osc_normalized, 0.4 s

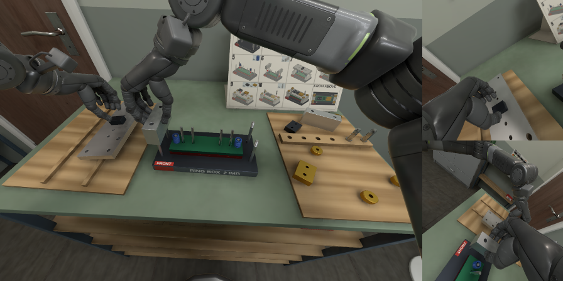R 497 93 127, -1 0 -100, 9 100 0, 25, tips 15 27 124, 21 67 125, 4 66 125, -13 65 122, -27 65 109. L 605 245 74, 8 -18 -98, -99 13 -10, 32, tips 15 -23 124, 21 -70 125, 4 -70 125, -12 -71 122, -27 -73 109. Base. Head -4 30. Camera 229 -5 336, 68 -7 -73, -7 -100 2

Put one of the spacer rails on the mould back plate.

[0.001, -0.006, -0.035, 0.000, 0.000, 0.000, 0.80, 0.000, 0.000, 0.000, 0.000, 0.000, 0.000, 0.000, 0.000, 0.000, 0.000, 0.000, 0.000, 0.000, 0.000, 0.000, 0.000, 0.000, 0.000, 0.000, 0.000, 0.000, 0.33, 0.000, 0.000, 0.000, 0.000, 0.000, 0.000, 0.000, 0.000, 0.000, 0.000, 0.000, 0.000, 0.000, 0.000, 0.000, 0.000, 0.000, 0.000, 0.000, 0.000]
